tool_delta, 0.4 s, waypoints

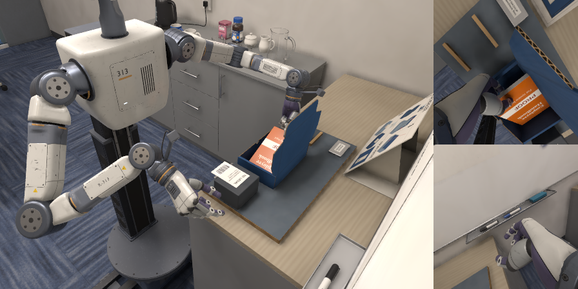R 9 606 509, 84 53 12, 14 0 -99, 27, tips 15 18 124, 16 76 125, 6 43 74, -10 40 66, -21 39 59. L 274 723 959, -51 54 -68, -42 -84 -35, 0, tips 22 -47 122, 15 -68 125, 7 -45 63, -10 -43 56, -22 -42 51. Camera 1663, 1 63 78, 100 -1 0

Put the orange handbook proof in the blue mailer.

R500500500500500500499t500500500i500500500m501500500r500500500l499500500 L499486505520500495500t499495498i501510498m500500500r500500500l500501500
